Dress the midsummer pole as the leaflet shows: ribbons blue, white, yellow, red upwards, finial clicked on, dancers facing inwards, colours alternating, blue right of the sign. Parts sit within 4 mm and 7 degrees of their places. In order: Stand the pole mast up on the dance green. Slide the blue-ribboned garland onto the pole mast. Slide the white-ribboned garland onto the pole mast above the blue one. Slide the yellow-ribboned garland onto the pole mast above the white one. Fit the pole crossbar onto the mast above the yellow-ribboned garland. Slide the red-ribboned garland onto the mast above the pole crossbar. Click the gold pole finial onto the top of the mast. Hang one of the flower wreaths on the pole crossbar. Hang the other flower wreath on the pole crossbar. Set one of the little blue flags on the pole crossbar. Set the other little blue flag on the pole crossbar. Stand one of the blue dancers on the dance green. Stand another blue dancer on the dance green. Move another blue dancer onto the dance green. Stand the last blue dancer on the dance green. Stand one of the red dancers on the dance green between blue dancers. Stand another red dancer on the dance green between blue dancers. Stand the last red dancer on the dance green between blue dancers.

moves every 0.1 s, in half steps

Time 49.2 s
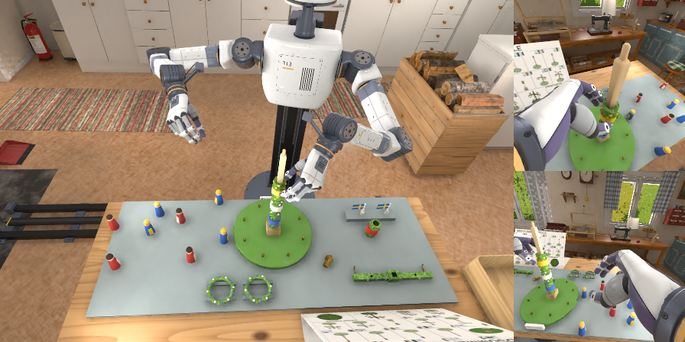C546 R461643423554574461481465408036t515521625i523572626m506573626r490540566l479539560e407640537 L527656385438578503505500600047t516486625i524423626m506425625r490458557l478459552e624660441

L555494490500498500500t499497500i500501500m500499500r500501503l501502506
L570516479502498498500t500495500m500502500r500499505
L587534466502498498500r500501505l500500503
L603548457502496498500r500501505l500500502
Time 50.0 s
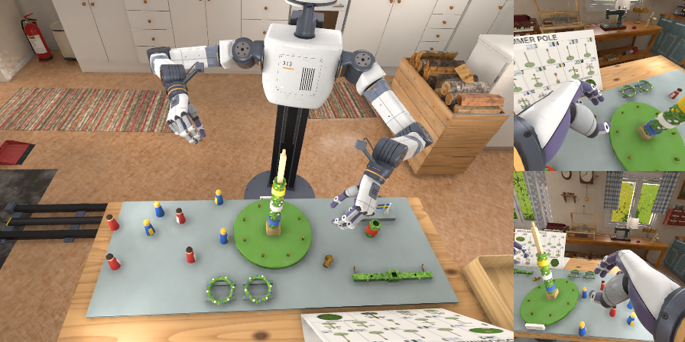C546 R461643423554574461481465408036t515521625i523572626m506573626r490540566l479539560e407640537 L566670371440580502501499600044t515482625i524424626m506424625r490460566l478461559e647663452

L612556452500496498500
L614554452500496498500
L614554454498496498500
L614554454498496496500
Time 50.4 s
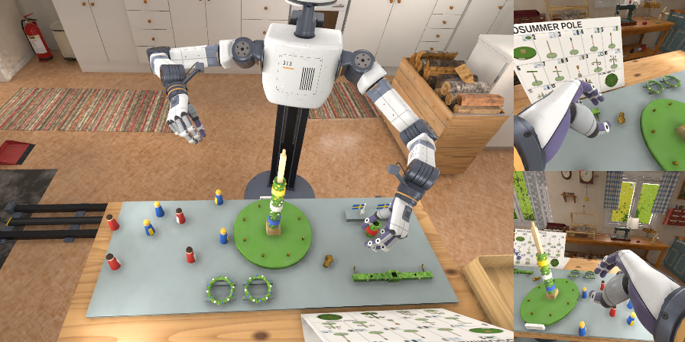C546 R461643423554574461481465408036t515521625i523572626m506573626r490540566l479539560e407640537 L590681361441581500499499600043t515482625i524424626m506424625r490460566l478461560e653664458

L609554456500496496500
L607554456498494498500
L601554457498494498500
L579546468
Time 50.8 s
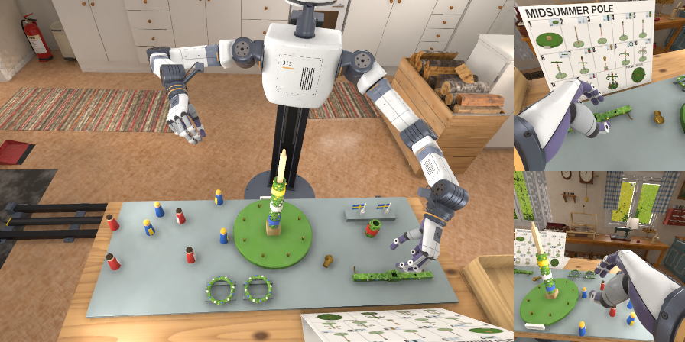C546 R461643423554574461481465408036t515521625i523572626m506573626r490540566l479539560e407640537 L613693352443582498496499600043t515482625i524424626m506424625r490460566l478461560e653664458

L554540478500498496500
L523536488
L500534494
L494524500
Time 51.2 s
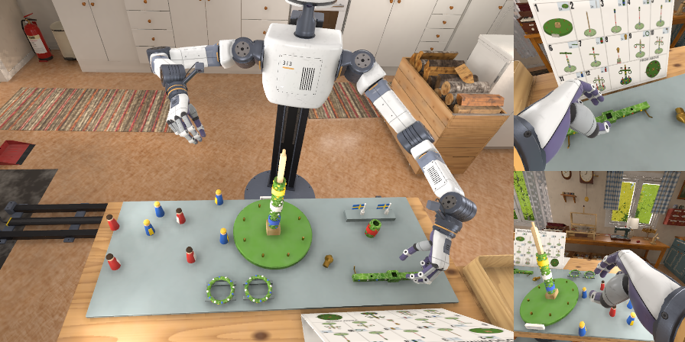C546 R461643423554574461481465408036t515521625i523572626m506573626r490540566l479539560e407640537 L619701349444583498495499600043t515482625i524424626m506424625r490460566l478461560e650665456

hold
L498500500
hold
hold
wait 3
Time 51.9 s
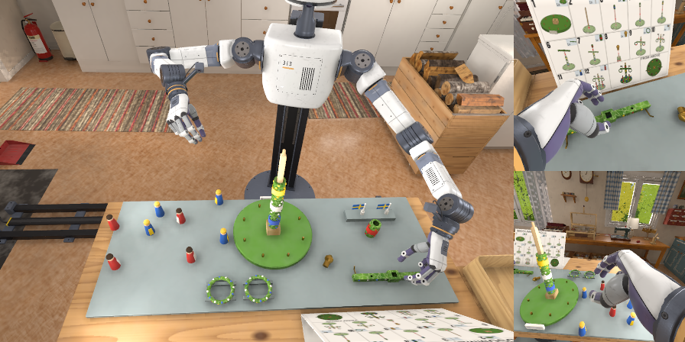C546 R461643423554574461481465408036t515521625i523572626m506573626r490540566l479539560e407640537 L619702348444583498495499600043t515482625i524424626m506424625r490460566l478461560e649666456

hold
L496508500
L494518498498500502500
L494526498
L494528498
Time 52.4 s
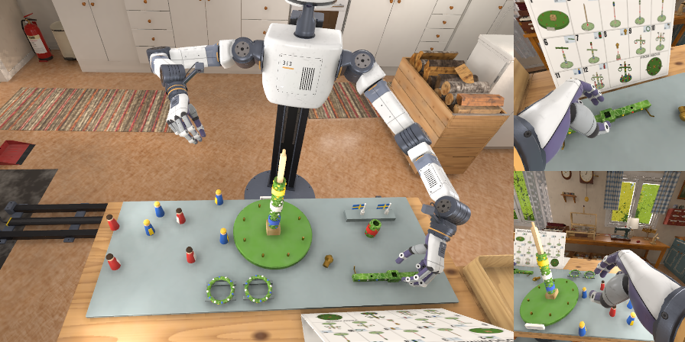C546 R461643423554574461481465408036t515521625i523572626m506573626r490540566l479539560e407640537 L618705348444582497495500600043t515482625i524424626m506424625r490460566l478461560e648667456

L490532499
L486532499t500495500i500506500m500505500
L486528497
L490520497t500495500i500506500m500505500
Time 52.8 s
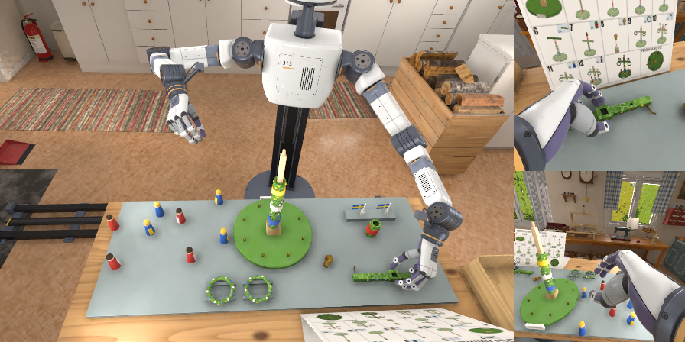C546 R461643423554574461481465408036t515521625i523572626m506573626r490540566l479539560e407640537 L615711348443582497495500600036t515479625i524428626m506428625r490460566l478461560e645670456

L496510500t500495500i500506500m500505500
Lt500495500i500506500m500505500
Lt500495500i500506500m500505500
L500500500t500498500i500506500m500505500
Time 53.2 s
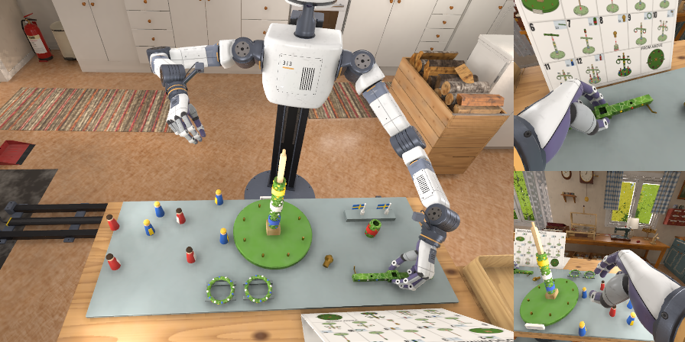C546 R461643423554574461481465408036t515521625i523572626m506573626r490540566l479539560e407640537 L615713348444582497495500600026t515475625i524434626m506433625r490460566l478461560e645670456

Lt500500499i500501500m500505500
Lt500495499i499503499m500501499
Lt501488497i499505498m500502498r500500498l501500498
Lt501483497i499507498m500504498r500500497
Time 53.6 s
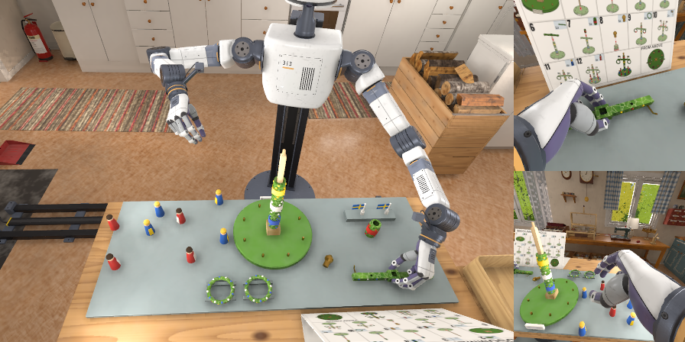C546 R461643423554574461481465408036t515521625i523572626m506573626r490540566l479539560e407640537 L615713348444583497495500600025t515475625i524436626m507435625r490460566l478461559e645670456

Lt501484496l501500497
Lt501486497i499508498m499506498r500500497
L500496500r500500497l501500498
L500476500r500500497l501500498e514488501
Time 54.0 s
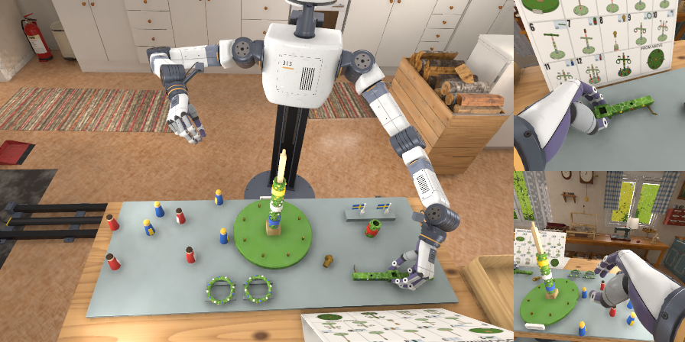C546 R461643423554574461481465408036t515521625i523572626m506573626r490540566l479539560e407640537 L615713348444582497495500600024t515473624i524435626m506435625r490460562l479461556e645670456

L500452500r500500497l500500498
L496440502
L486438505r500500497l500500498
L463434513
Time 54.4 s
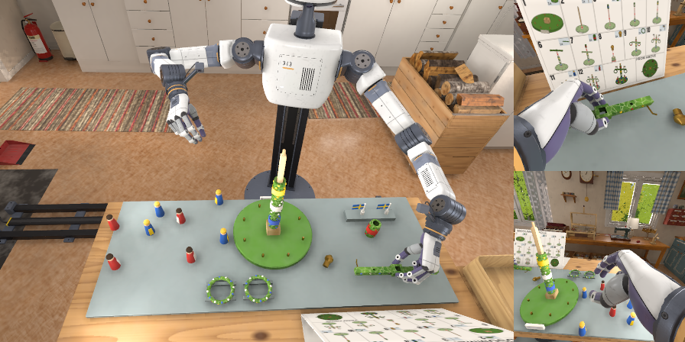C546 R461643423554574461481465408036t515521625i523572626m506573626r490540566l479539560e407640537 L613702348444583497495500600024t515473625i524435626m506435625r490460559l479460554e649666456

L440422520r500499498l500499498
L422414526
L412410530500500502500
L406410529t502486497r499499499l500499499
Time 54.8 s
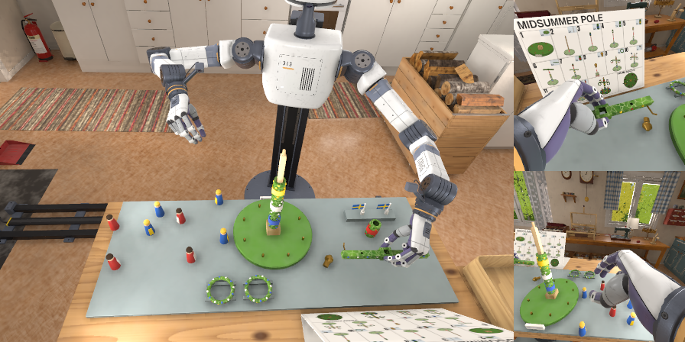C546 R461643423554574461481465408036t515521625i523572626m506573626r490540566l479539560e407640537 L598684353443582496494500600024t515473625i524435626m506435625r491459557l479460552e651663456

L406408525e486472475
L406406521
L406406519500498500500r500498499l500499499
L407406515
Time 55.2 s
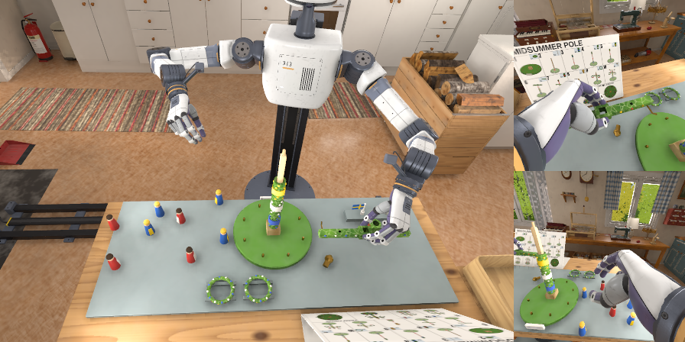C546 R461643423554574461481465408036t515521625i523572626m506573626r490540566l479539560e407640537 L578665358443582496493501600024t515473625i524435626m506435625r490458556l478458551e646657450

L407406515
L409406517
L406406523
L407408533
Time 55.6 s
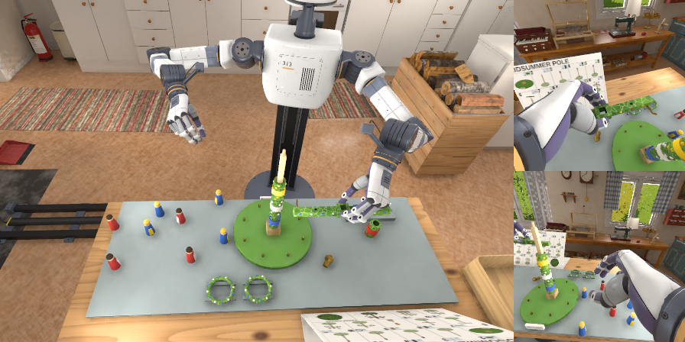C546 R461643423554575461481465408036t515521625i523572626m506573626r490540566l479539560e407640537 L559645362443582496493501600024t515473625i524435626m506435625r490457556l478458551e634649441

L409410542
L412414552e446444474
L416418556
L415418562
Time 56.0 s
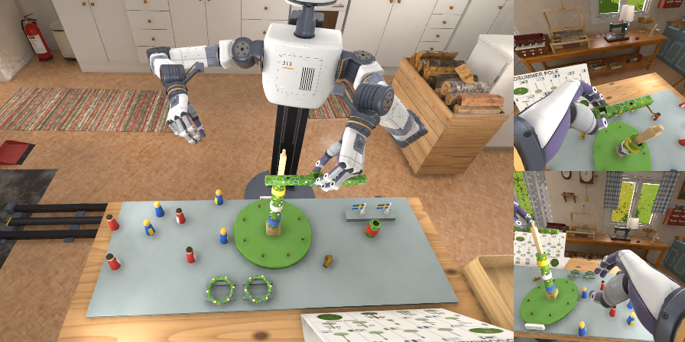C546 R461643423554574461481465408036t515521625i523572626m506573626r490540566l479539560e407640537 L540626372443582495493501600024t515473625i524435626m506435625r490457556l478458551e622638435

L417422564
L428436557
L443454544
L466482528
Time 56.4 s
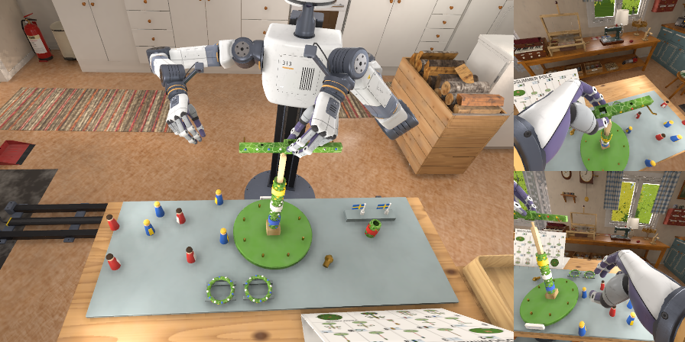C546 R461643423554574461481465408036t515521625i523572626m506573626r490540566l479539560e407640537 L524613384443582495493501600024t515473625i524435626m506435625r490457556l478458551e610629433

L485506513
L498514502502498502500
hold
L500500500500500500500
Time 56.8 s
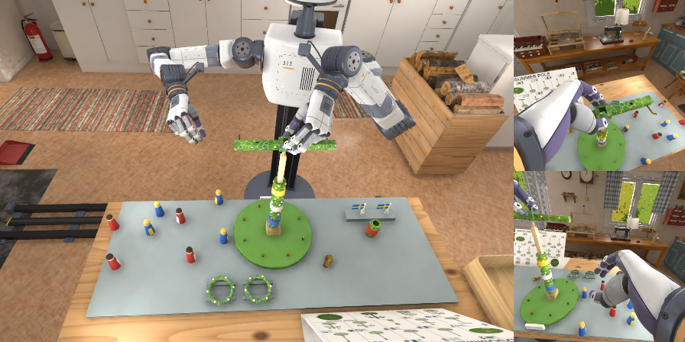C546 R461643423554574461481465408036t515521625i523572626m506573626r490540566l479539560e407640537 L523614386443582495492500600024t515473625i524435626m506435625r490457556l478458551e609629432

hold
L500502502
L500512500502500500500
L500524500
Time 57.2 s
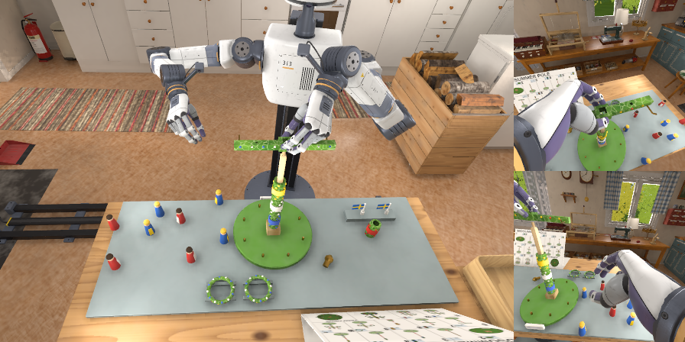C546 R461643423554574461481465408036t515521625i523572626m506573626r490540566l479539560e407640537 L523615386443582496492500600024t515473625i524435626m506435625r490457556l478458551e609630432

L498532500502502500500
L500540500
L500550500
L502560500e518532503
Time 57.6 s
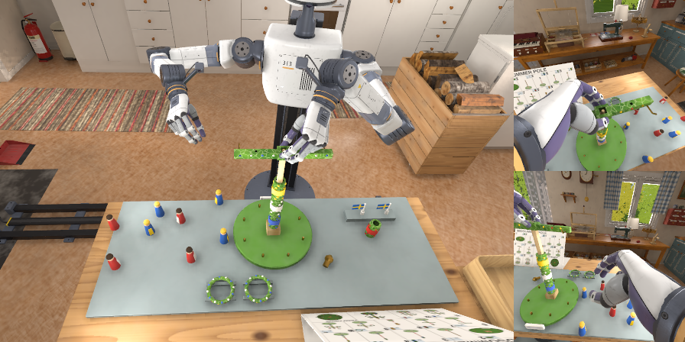C546 R461643423554574461481465408036t515521625i523572626m506573626r490540566l479539560e407640537 L522623386443582497493499600024t515473625i524435626m506435625r490457556l478458551e611636433

L502574498
L502582498
L500572500
L500552500
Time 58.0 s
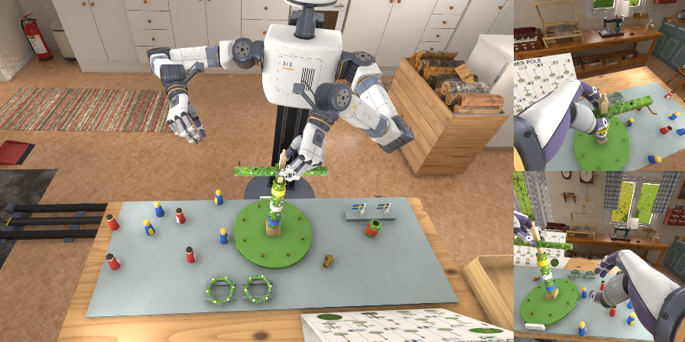C546 R461643423554574461481465408036t515521625i523572626m506573626r490540566l479539560e407641537 L523639386443582497493499600024t515473625i524435626m506435625r490457556l478458551e615646434

L500534500
L500524500
L500512502
hold
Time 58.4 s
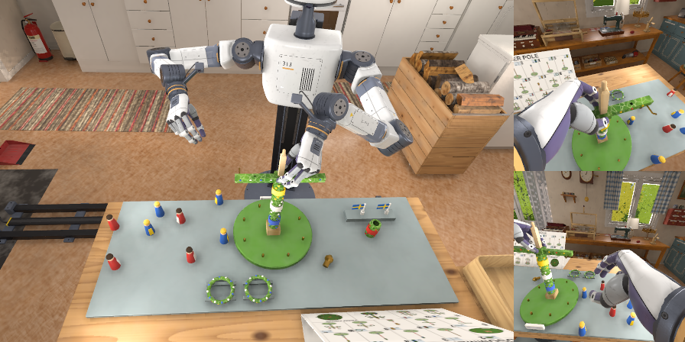C546 R461643423554574461481465408036t515521625i523572626m506573626r490540566l479539560e407641537 L522645386443582497493499600024t515473625i524435626m506435625r490457556l478458551e616649435

L500500500t503486496
hold
Lt502489497i499507498m500504498
Lt500497499i500502499m500501499
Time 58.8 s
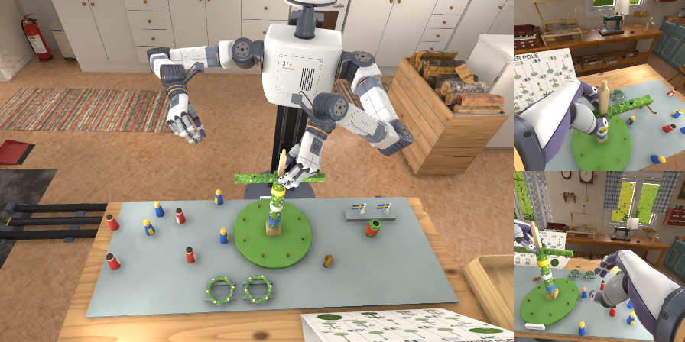C546 R461643423554574461481465408036t515521625i523572626m506573626r490540566l479539560e407641537 L523645386443582497493499600024t516473625i524435626m506435625r490457556l478458551e616649435

Lt499501500i500499500m500499500
Lt499503500i500497500m500496500
Lt500505500i500495500m500495500
Lt500509500i500489500m500490500r500502504l500502503
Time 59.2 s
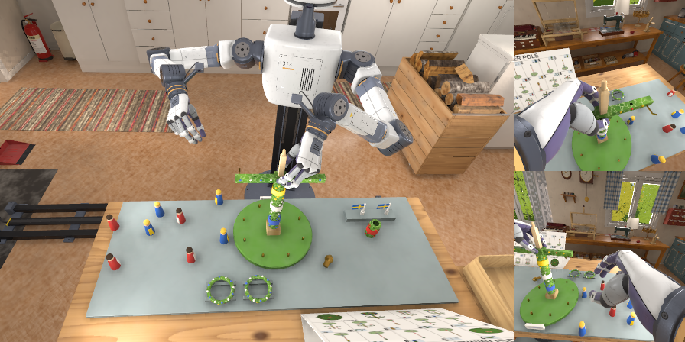C546 R461643423554574461481465408036t515521625i523572626m506573626r490540566l479539560e407641537 L523645386443582497493499600030t515477625i524433626m506431625r490457556l478458551e616649435

L502496500t500506500i500491500m500493501r500501504l500501503
L514480501t500503500i499495500r500502507l500501504
L528464502m500499500
L542464501t500499500r500500504l501502504
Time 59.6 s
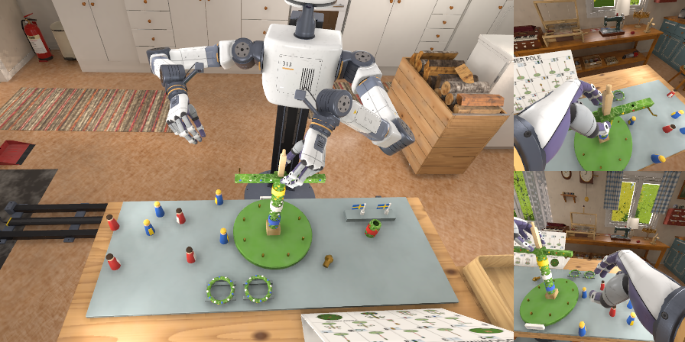C546 R461643423554574461481465408036t515521625i523572626m506573626r490540566l479539560e407641537 L525641386443582497493499600044t515482625i524424626m506424626r490460562l478459555e617647435

L558474500500502498500t500504500i500496500m500496500r500500502
L588484500498506498500m500496500r500500502l501501503e569492517
L616490502498508496500
L632504503498510498500r500500502l500500502
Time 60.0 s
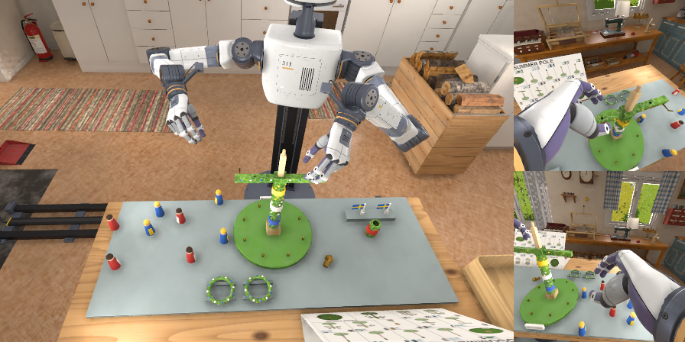C546 R461643423554574461481465408036t515521625i523572626m506573626r490540566l479539560e407640537 L543637386444583498496500600050t515486625i524421626m506421625r490459565l479461558e632646439

L636522504498510498500r500500501
L628548503498510498500
L616570502498512498500
L608590504500512498500
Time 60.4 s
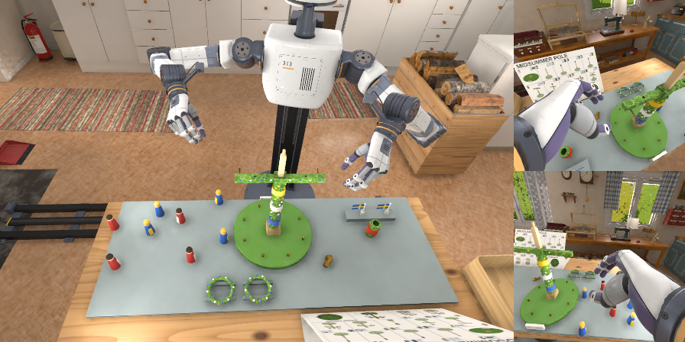C546 R461643423554574461481465408036t515521625i523572626m506573626r490540566l479539560e407640537 L570646387445584501504502600051t515486625i524420626m506420625r490459566l478461560e654653453

L602598501502510500500e582518586
L600602499502510502500
L601600495500510502500
L601600491502510502500
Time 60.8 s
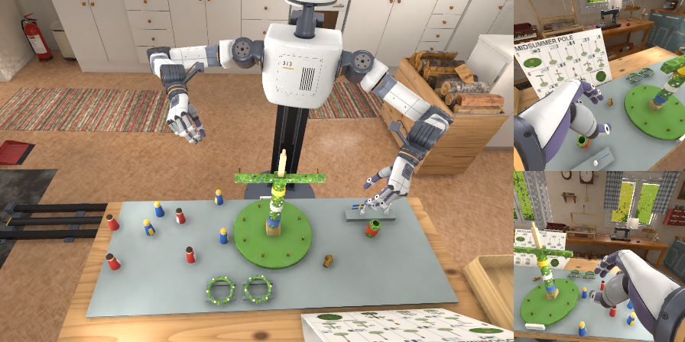C546 R461643423554574461481465408036t515521625i523572626m506573626r490540566l479539560e407640537 L592667387445583506512501599051t515486625i524420626m506420625r490459566l478461560e669656471

L601600489502508502500
L597598489502508502500
L593596489502508502500
L573580491502508502500
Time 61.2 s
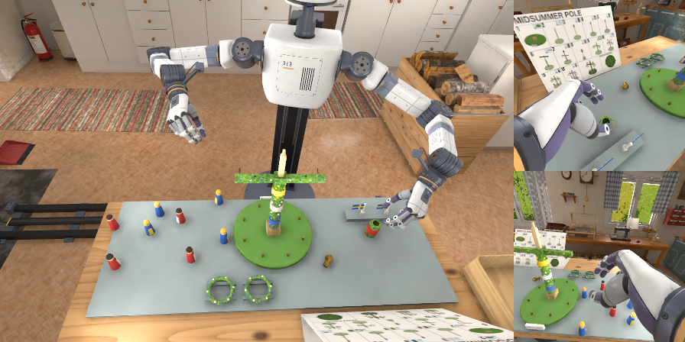C546 R461643423554574461481465408036t515521625i523572626m506573626r490540566l479539560e407640537 L613687385444582510518500598051t515486625i524420626m506420625r490459566l478461560e674658480

L546564495500506500500
L514548501
L488534503
L484518503
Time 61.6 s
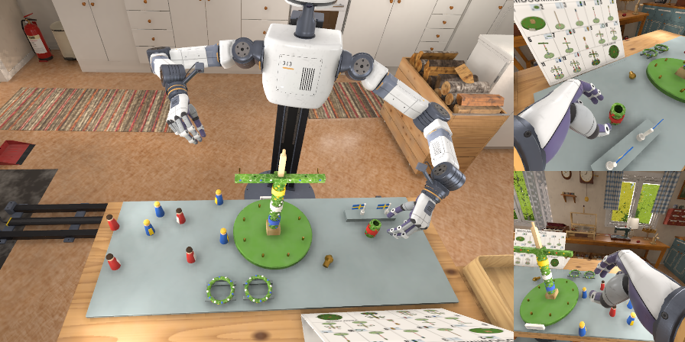C546 R461643423554574461481465408036t515521625i523572626m506573626r490540566l479539560e407640537 L617698385444582512521500598051t515486625i524420626m506420625r490459566l478461560e673662482

L492506501
hold
hold
hold
hold
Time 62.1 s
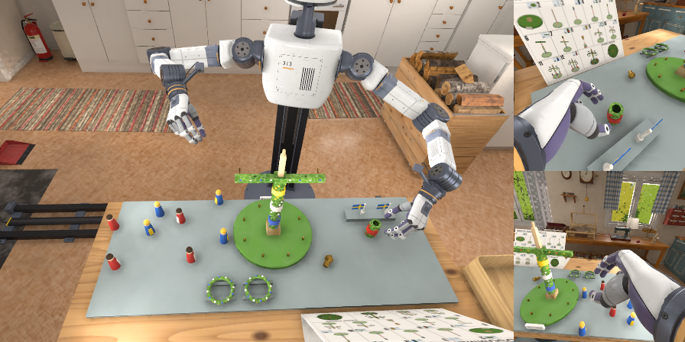C546 R461643423554574461481465408036t515521625i523572626m506573626r490540566l479539560e407640537 L616699385444582512521500598051t515486625i524420626m506420625r490459566l478461560e673662482

L492506501
L484514503
L478522504
L476526504500502502500
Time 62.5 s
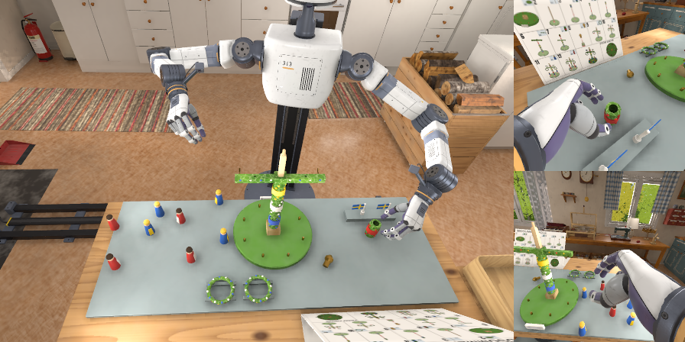C546 R461643423554574461481465408036t515521625i523572626m506573626r490540566l479539560e407640537 L613702386444582512521500598051t515486625i524420626m506420625r490459566l478461560e672663482

L474528504
L478526502t500495500i500505500m500505500
L484522503
L490516503t500495500i500506500m500505500
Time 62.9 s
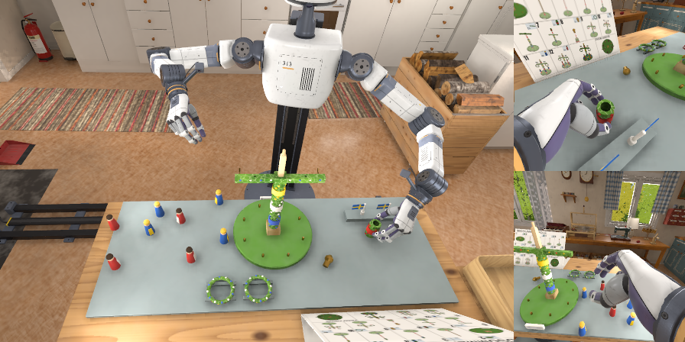C546 R461643423554574461481465408036t515521625i523572626m506573626r490540566l479539560e407640537 L609707386443582512522500598045t515483625i524424626m506424625r490459566l478461560e670666481

L494508502t500495500i500506500m500505500
Lt500495500i500507500m500505500
Li500507500m500505500
Lt500495500i500507500m500505500
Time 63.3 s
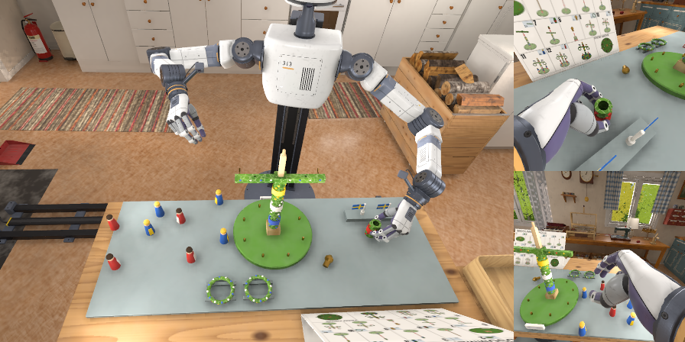C546 R461643423554574461481465408036t515521625i523572626m506573626r490540566l479539560e407640537 L608708387443581512522500598033t515478625i524431626m506430625r490459566l478461560e670667481

Lt500495500i500507500m500505500
Lt500500499i500502499m500505500
Lt500497500i500504499m500501500
Lt501491498i499506498m500502499r500500499l501500499
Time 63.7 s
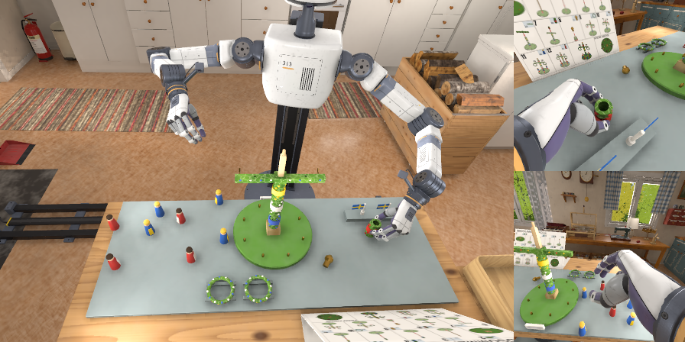C546 R461643423554574461481465408036t515521625i523572626m506573626r490540566l479539560e407640537 L608708387443582512522500598030t515479625i524434626m506434626r490459566l478461560e670667481

Lt501485497i499507498m500503498r500500497l501500497
Lt501487497
Lr500500497l501500497
Lt502489498r500500497l501500497
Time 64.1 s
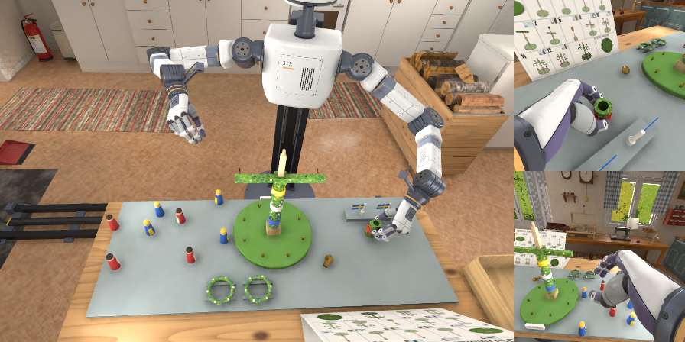C546 R461643423554574461481465408036t515521625i523572626m506573626r490540566l479539560e407640537 L608708387443582512522500598028t514476624i524434626m506434625r490460563l479461557e670667481

L500488500i499508498
L500462500r500500497l500500498
L496442500r500500497l500500498
L490438501
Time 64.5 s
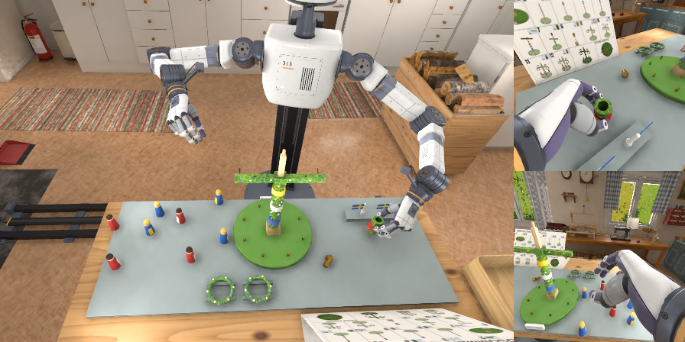C546 R461643423554574461481465408036t515521625i523572626m506573626r490540566l479539560e407640537 L608701387443582512522500598028t514476624i524434626m506434625r490460560l479461554e671664481

L474430498r500499497l500499498
L450416498502500498500
L430402497
L420398496
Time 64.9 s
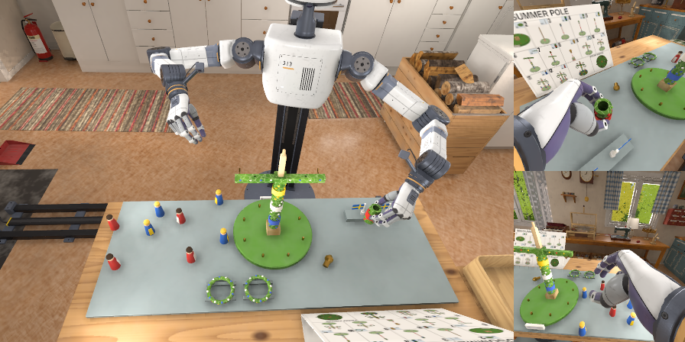C546 R461643423554574461481465408036t515521625i523572626m506573626r490540566l479539560e407640537 L599684386444582513521499598028t514476624i524434626m506434625r491459557l479460552e670661475

L416394498t503487497i498509498m500504499r499499499l500499499e468482442
L416394498t503486497m500505499
L416394498t503485497i498510498r499499499
L416394500m500505498r500498499l500499500
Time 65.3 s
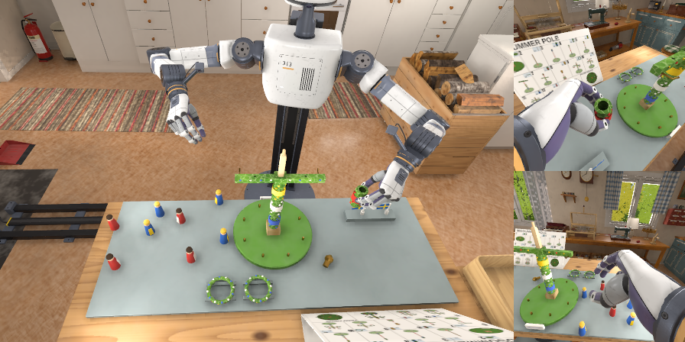C546 R461643423554575461481465408036t515521625i523572626m506573626r490540566l479539560e407641537 L581662386444582513521499598027t515476624i524434626m506434625r490458556l478459551e661657462

L418390500500500498500
L420392500t502486497
L418394500
L414396500
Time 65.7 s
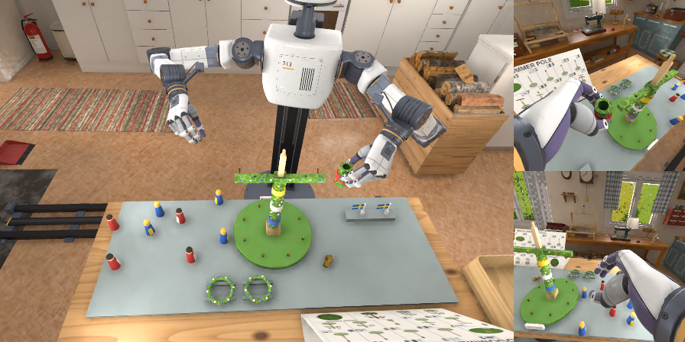C546 R461643423554575461481465408036t515521625i523572626m506573626r490540566l479539560e407641537 L563639386445583513521499598027t515476625i524434626m506435625r490457556l478458551e647648447

L408400499
L400408499t501487497i499509497m500503499
L394416498500500498500t501490498i499508498m500502500
Re500500502 L390424496e402426469
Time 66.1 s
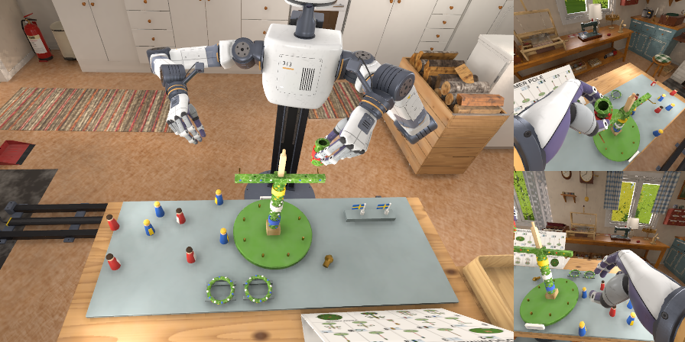C546 R461643423554575461481465408036t515521625i523572626m506573626r490540566l479539560e407641537 L543619386446583514522498598027t515476624i524434626m506434625r490457556l478458551e627634436

L396434497t502489498
L412448498m500503499
L438472498t502487497i498509497m500504498
L468498498i498510497
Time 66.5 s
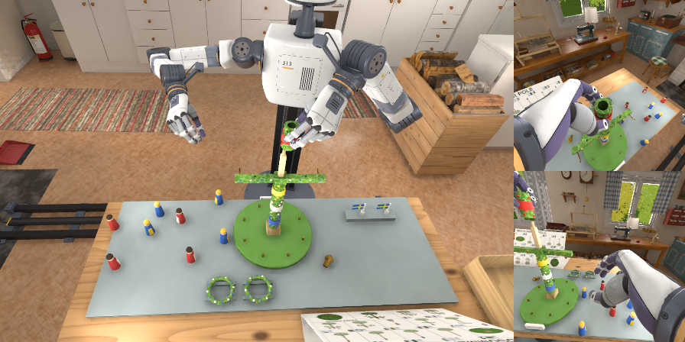C546 R461643423554574461481465408036t515521625i523572626m506573626r490540566l479539560e407641537 L523608385446583514522498598027t515476624i524434626m506434625r490457556l478458551e610623433

L490514499t502486497
L500510498
hold
hold
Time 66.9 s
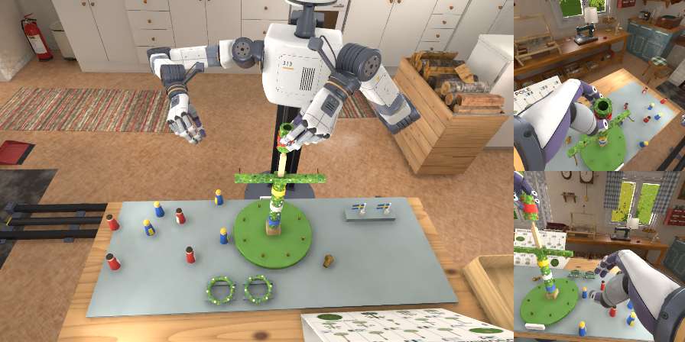C546 R462643423554574461481465408036t515521625i523572626m506573626r490540566l479539560e407641537 L522609385446583513521498598027t515476624i524434626m506434625r490457556l478458551e609624433

hold
L500510504498500498500
L502520504496500498500
L502528504496500498500
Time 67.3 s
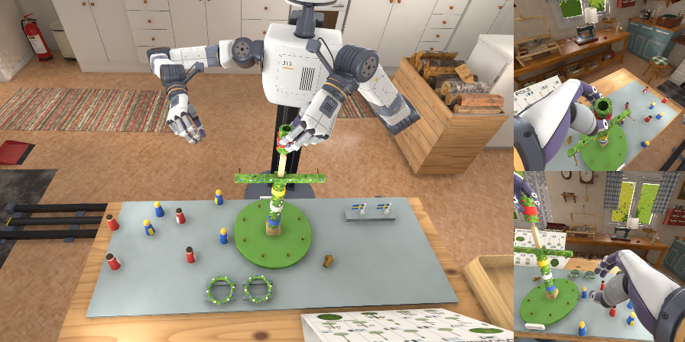C546 R461643423554574461481465408036t515521625i523572626m506573626r490540566l479539560e407640537 L522611385447584512521500598027t515476624i524434626m506434625r490457556l478458551e610625433

L500534502
L500542500
L500546500
L500556500
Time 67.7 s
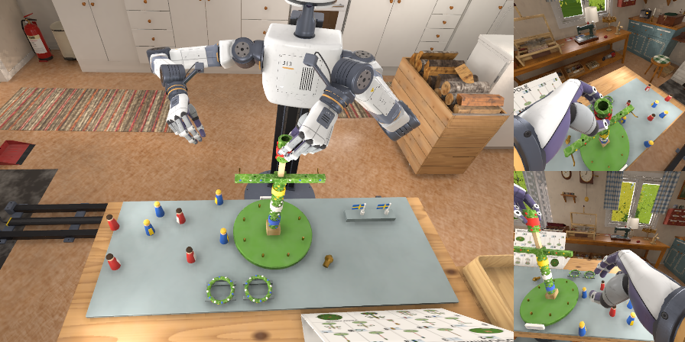C546 R461643423554574461481465408036t515521625i523572626m506573626r490540566l479539560e407640537 L522620386447584511521500598027t515476624i524434626m506434625r490457556l478458551e613631433

L500562500
L500556500e520534505
L502540500
L502526500
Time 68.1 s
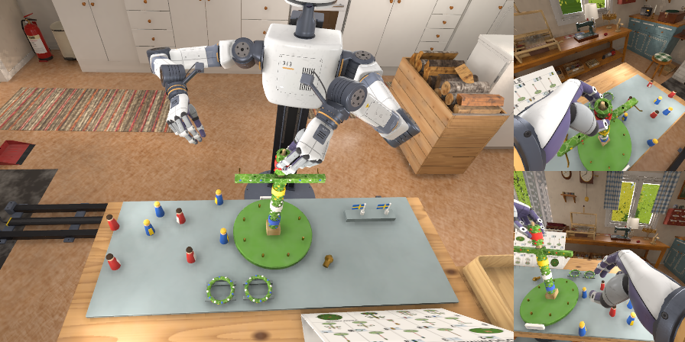C546 R461643423554574461481465408036t515521625i523572626m506573626r490540566l479539560e407641537 L522631385447584511521500598027t515476624i524434626m506434625r490457556l478458551e616638434

L500522500
hold
L500504500
hold
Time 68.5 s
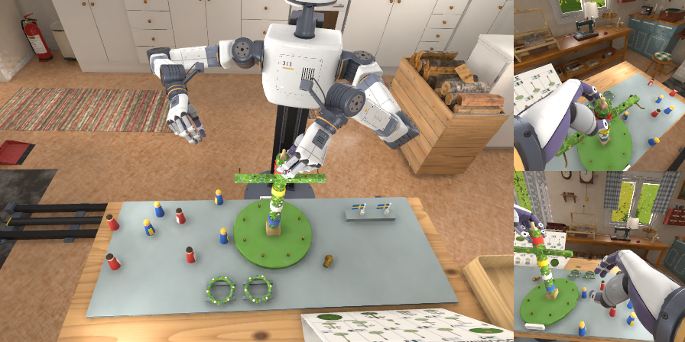C546 R461643423554574461481465408036t515521625i523572626m506573626r490540566l479539560e407641537 L523634386447584511521500598027t515476624i524434626m506434625r490457556l478458551e617640434

hold
hold
L500500500500502500500t502489498i499507498m500503499
Lt500496500i500502500m500501500
Lt500501500i500499500m500499500
